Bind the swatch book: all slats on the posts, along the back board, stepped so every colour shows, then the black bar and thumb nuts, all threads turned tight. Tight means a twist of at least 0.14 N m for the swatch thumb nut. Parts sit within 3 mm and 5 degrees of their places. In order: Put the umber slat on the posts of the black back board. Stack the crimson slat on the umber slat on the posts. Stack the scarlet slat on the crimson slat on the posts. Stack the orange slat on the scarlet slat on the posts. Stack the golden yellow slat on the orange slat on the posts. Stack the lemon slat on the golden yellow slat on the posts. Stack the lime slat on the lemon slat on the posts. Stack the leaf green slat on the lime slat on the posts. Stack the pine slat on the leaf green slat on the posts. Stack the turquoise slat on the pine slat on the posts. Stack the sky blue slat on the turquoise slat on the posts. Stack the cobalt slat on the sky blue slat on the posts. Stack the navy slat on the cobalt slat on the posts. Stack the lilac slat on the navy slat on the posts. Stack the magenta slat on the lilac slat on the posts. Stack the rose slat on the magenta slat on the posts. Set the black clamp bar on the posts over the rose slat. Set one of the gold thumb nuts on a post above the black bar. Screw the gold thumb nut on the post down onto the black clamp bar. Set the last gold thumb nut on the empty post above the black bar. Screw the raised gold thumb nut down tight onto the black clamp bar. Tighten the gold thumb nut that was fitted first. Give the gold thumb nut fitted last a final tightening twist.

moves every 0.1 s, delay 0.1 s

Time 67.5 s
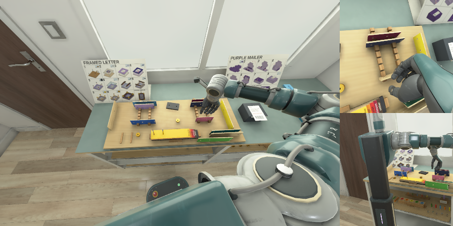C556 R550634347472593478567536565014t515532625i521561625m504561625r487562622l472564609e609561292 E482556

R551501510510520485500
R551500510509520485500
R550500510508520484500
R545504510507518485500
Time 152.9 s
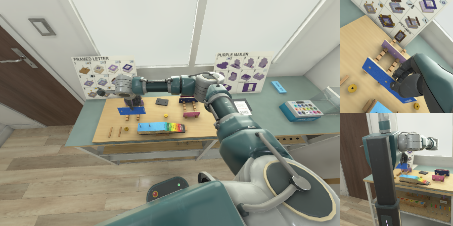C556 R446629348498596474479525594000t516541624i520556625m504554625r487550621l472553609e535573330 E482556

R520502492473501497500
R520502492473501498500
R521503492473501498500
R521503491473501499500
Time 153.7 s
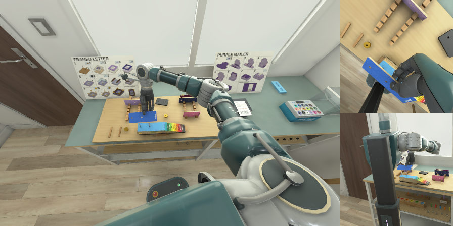C556 R464630340500548412483586547000t516541624i521556625m504554625r487550621l472553609e540580327 E482556

R518510491476500500500
R514514493481500500500
R509515494488500500500
R504509496494500500500
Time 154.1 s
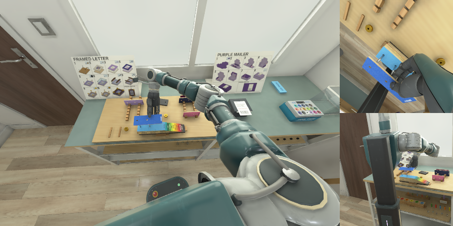C556 R472634337500519402483597518000t516541624i521556625m504554625r487550621l472553609e537585325 E482556

R501503498
hold
hold
R500503498501500501500
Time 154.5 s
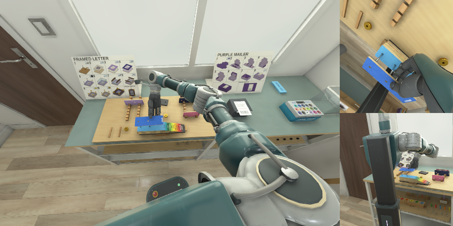C556 R472635336500515401483597515000t516541624i521556625m504554625r487550621l472553609e536586325 E482556

R499507498502501502500
R500510498502501502500
R500510498502500502500
R499511497502500502500
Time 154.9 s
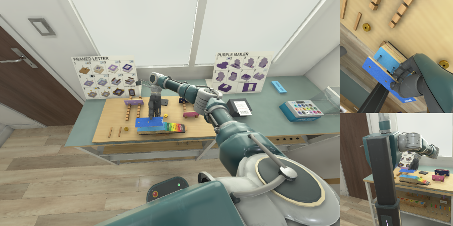C556 R473638336499517402480597517000t516541624i521556625m504554625r487550621l472553609e537588324 E482556

R499510498503500501500
R500508498
R500506499502500500500
hold
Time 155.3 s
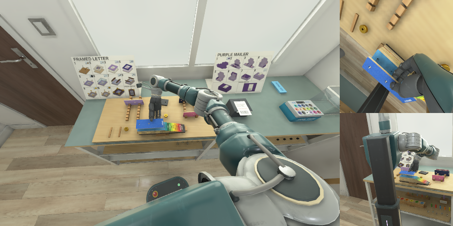C556 R473643336499520402479596520000t516541624i521556625m504554625r487550621l472553609e537589323 E482556

R499501498
R499500498
hold
hold
R499499499502500500500
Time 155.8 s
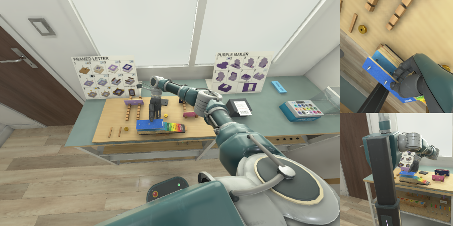C556 R472643336499521402479595521000t516541624i521556625m504554625r487550621l472553609e537590323 E482556

R499500498505500500500
R500502497508500501500
R501503497509500501500
R500503498509500501500
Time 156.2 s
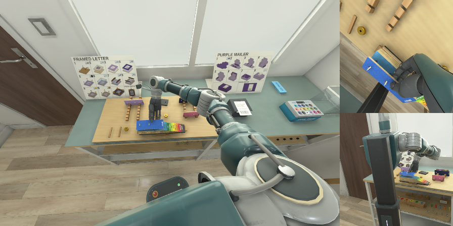C556 R472644336499529404478593529000t516541624i521556625m504554625r487550621l472553609e540590323 E482556

R499502498507500500500t499511496i500493498m500499500
R499501498504500500500t500504499i500498499r500499500
Rt500499500i500501500m500501500r500501500l500501500
Rt500499500r500501500l500502500
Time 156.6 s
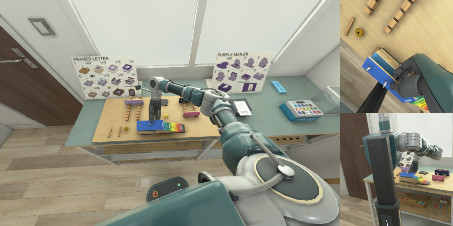C556 R472645336499537407477590536000t516540625i521557625m504554625r487550622l472553609e544589323 E482556

Rt500499500i500502500m500502500r500502500l500503500
Rt500498500i500502500m500503500r500503500l500503500
Ri500502500
Ri500501500m500503500
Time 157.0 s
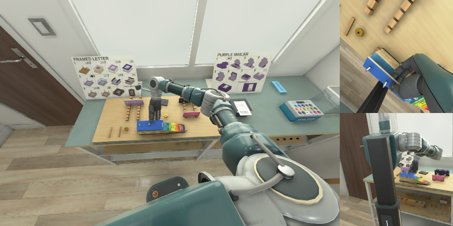C556 R472645336499537407477590536004t516538625i521559625m504556624r487553622l472556609e544590323 E482556

Ri500499500
Ri500497500
Rm500502501
Rm500500501
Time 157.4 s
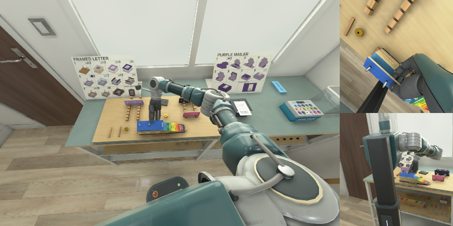C556 R472646336499537407477590536006t516537625i521559625m504558624r487554622l472557609e544590323 E482556

Rm500499500
hold
R499498503i500498499
R499496508501500500500
R499488512505501499500i499498499
R501479514511502499500e510483507
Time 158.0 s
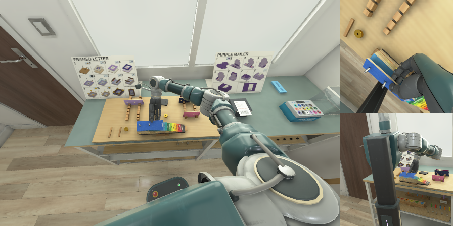C556 R472645337498537407477590537005t516537625i521558625m504558625r487554622l472557609e543589323 E482556

R512475518519503499500l500501500
R526477521525503499500t499498500i500501501r500505500l500505500
R539485525527504499500i501502501m500501501
R546492529528504499500
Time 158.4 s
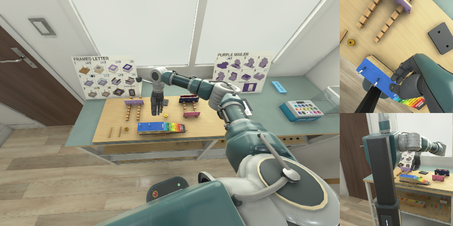C556 R478637346496559420481578559005t516537625i520557625m504558625r487555622l472558609e554581325 E482556

R549497531528503499500t500499500
R549497531527503499500i500501500
R550497530527503499500e546487479
R550498530528503499500e543487477
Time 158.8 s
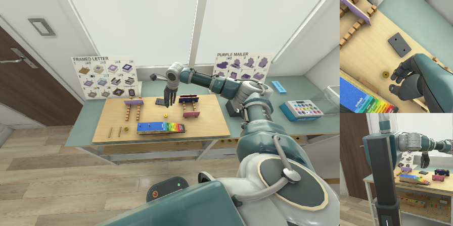C556 R498635361493587450485548586008t515535625i521558625m504559626r487559622l472561609e575576319 E482556

R550498530528504499500
R549500529527504498500
R545503528526504498500
R540508526524503499500
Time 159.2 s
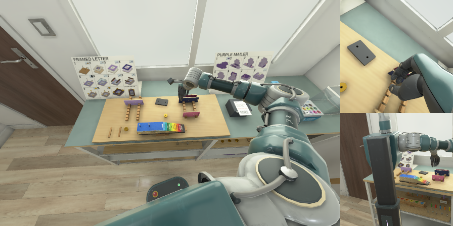C556 R519635376494599489490510599008t515535625i521559625m504559626r487559622l472561609e592571309 E482556

R531516520519503499500
R522523514513502499500
R513521508508501500500
R507515504505501500500
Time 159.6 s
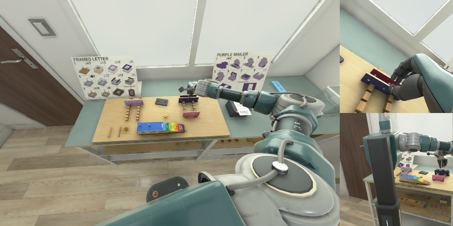C556 R533641386495598517494483598008t515535625i521559625m504559626r487559622l472561609e598574302 E482556

R502507501
hold
hold
hold
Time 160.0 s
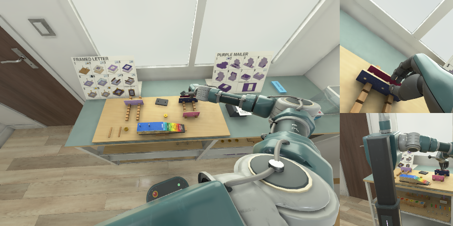C556 R535646388495598521495479598008t515535625i521559625m504559626r487559622l472561609e598576302 E482556

hold
R500500499
R501501500501500500500
R501504501
R501506500
R500509499
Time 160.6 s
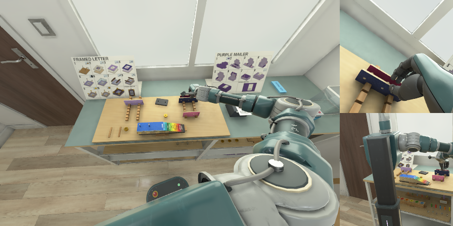C556 R536646388495597522495478597008t515535625i521559625m504559626r487559622l472561609e598576302 E482556

R500510499
R500509499
R500506499
R499503499
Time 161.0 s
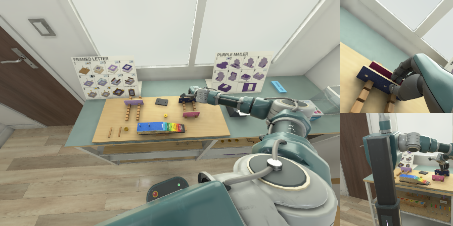C556 R536651388495597522495478597008t515535625i521559625m504559626r487559622l472561609e597578302 E482556

hold
hold
Rt500504500i500497500m499498500r500497500l500497500
Rt500506500i500495500m500495500r500495500l500495500
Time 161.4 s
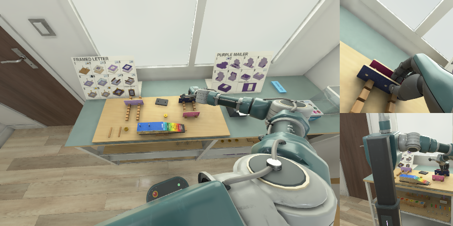C556 R536651389495597522495478597008t515535625i521559625m504557625r487559622l472561609e596579302 E482556

Rt500506500i500495500m500495500r500495500l500495500
Rt500501500i500495500m500497500r500494500l501494500
Rt500506498i500498499m500499499r501498499l501494500
Rt501513496i499496498m500498499r501498499
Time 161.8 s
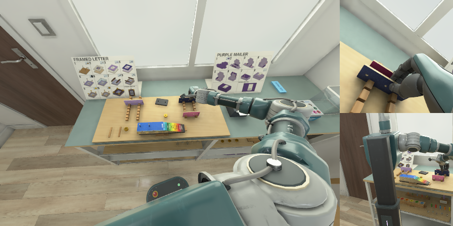C556 R536651389495597522495478597002t515537625i521554626m504554626r487554622l472554609e596579302 E482556

Rt502519493i499495497m500497498r501497499
Rt502519493i499493497m500496498r500497499
hold
Rt502517494r501496498
Rr501496498
hold
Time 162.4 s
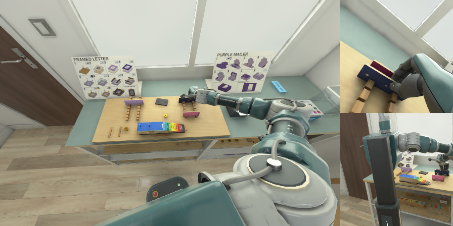C556 R536651389495597522494478597000t515540625i521554625m504554625r487555622l473551609e596579302 E482556

hold
R500495499
R500488499e503491501
R500480500497496499500
R500474500494492498500
R498470499491490497500
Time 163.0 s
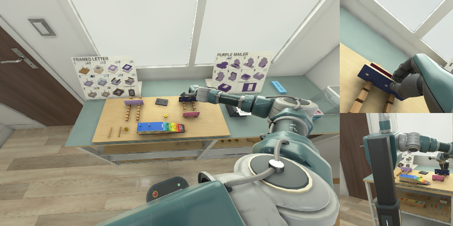C556 R536647388496598520492480598000t515540625i521554625m504554625r487554622l473551609e597575302 E482556

R494469496489489496500t501516494i500491497r500499500
R482470489484492496500
R470475480479497497500
R460485472475500497500
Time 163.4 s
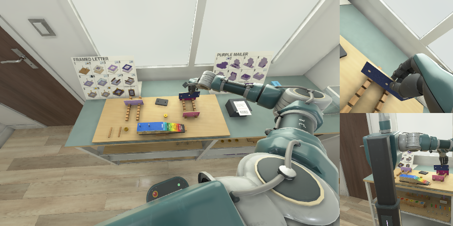C556 R533635386499600503478497598000t516541625i521555626m504554625r488553622l473551609e597568305 E482556

R457495469473500497500e468500528
R456500468471500497500e462502529
R456501468471501497500e459504527
R455502468472501498500
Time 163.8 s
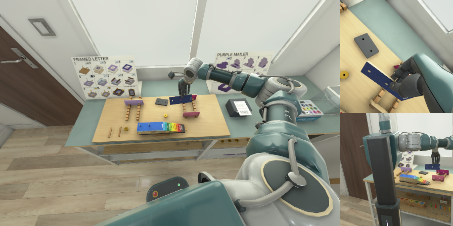C556 R516632373503594465479535591000t516541625i521555626m504554625r488553622l473551609e585567316 E482556

R456503469472501498500
R456504469472501499500
R456504468472501499500
R457504467472501499500
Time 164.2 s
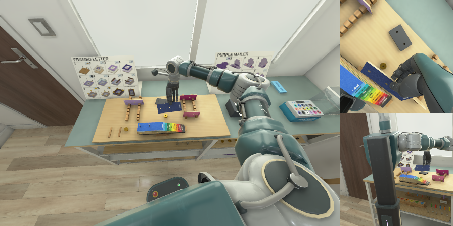C556 R498632358504571430481570569000t516541625i521555626m504554625r488553622l473551609e566572325 E482556

R457503467472501499500
R459504468473501500500e449516503
R462506471475500500500
R472508477481500500500
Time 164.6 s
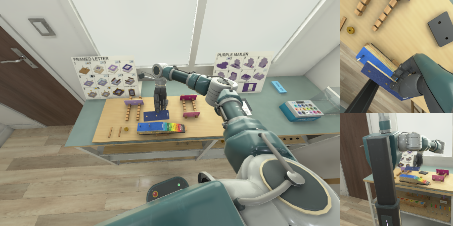C556 R480633344503536407483592535000t516541625i521555626m504554625r488553622l473551609e545579327 E482556

R481507484488500500500
R491504491495501500500
Rt500516494
R500499499500500500500
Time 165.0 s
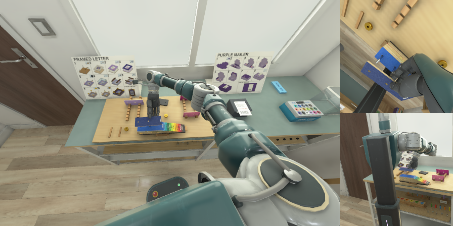C556 R471635337503516401483597516000t516541625i521555626m504554625r488553622l473551609e533584326 E482556

hold
hold
R500503499502502499500
R500507499504503498500
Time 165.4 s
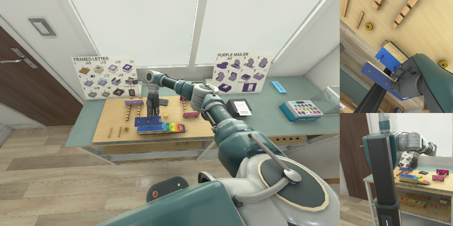C556 R471635337503516401483597515000t516541625i521555626m504554625r488553622l473551609e533584326 E482556

R501509498504503498500
R500510498504503498500
R500511498504502498500
R500510499503501499500
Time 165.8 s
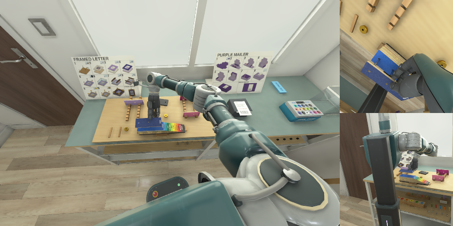C556 R471639337499521402486597521000t516541625i521555626m504554625r488553622l473551609e535585325 E482556

R499508499
R499506499502500500500
R499504498
R500501498
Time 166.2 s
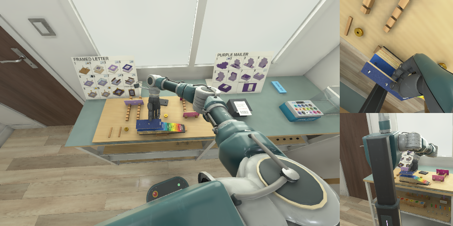C556 R471643337499525403487596524000t516541625i521555626m504554625r488553622l473551609e535586325 E482556

hold
hold
R500500499502500500500
R500501498504500501500t499515494i499490496
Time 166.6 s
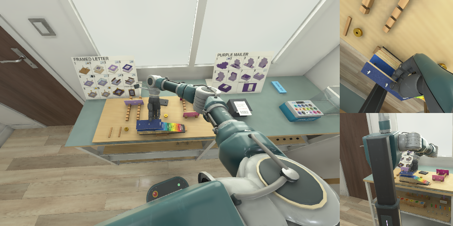C556 R471644337499525403487596525000t516541625i521555626m504554625r488553622l473551609e536586325 E482556

R500502498508500501500
R499503497510500500500
R499503497510500500500
R499503497507500500500t499512495i500493497m501498499e509495501
